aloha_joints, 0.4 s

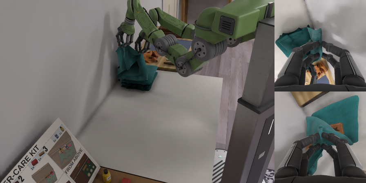R joints -24 59 14 37 161 109 -26, 690 153 187, 18 39 -90, -92 -24 -29, 1, tips 17 -7 146, 18 10 147, -18 8 147, -18 -7 148. L joints 2 38 55 32 40 -139 -117, 689 278 269, 25 23 -94, 91 27 31, 0, tips 19 9 144, 18 -7 143, -18 -7 143, -18 9 144. Torso joints 645. Base. Camera -579 984 916, 70 -43 -57, -56 -83 -5
[0.038, 0.665, 0.955, 0.560, 0.692, -2.431, -2.047, 0.00, 0.019, 0.009, 0.144, 0.018, -0.007, 0.143, -0.018, -0.007, 0.143, -0.018, 0.009, 0.144, -0.423, 1.022, 0.245, 0.649, 2.814, 1.901, -0.447, 0.01, 0.017, -0.007, 0.146, 0.018, 0.010, 0.147, -0.018, 0.008, 0.147, -0.018, -0.007, 0.148, 0.645, 0.000, 0.000, 0.000]

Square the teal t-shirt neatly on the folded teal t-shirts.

[0.044, 0.613, 0.958, 0.596, 0.679, -2.391, -2.041, 0.00, 0.019, -0.019, 0.126, 0.018, 0.031, 0.115, -0.018, 0.031, 0.114, -0.018, -0.030, 0.115, -0.422, 0.995, 0.248, 0.666, 2.807, 1.878, -0.472, 0.00, 0.018, 0.027, 0.123, 0.018, -0.036, 0.109, -0.018, -0.039, 0.108, -0.018, 0.040, 0.107, 0.645, 0.000, 0.000, 0.000]
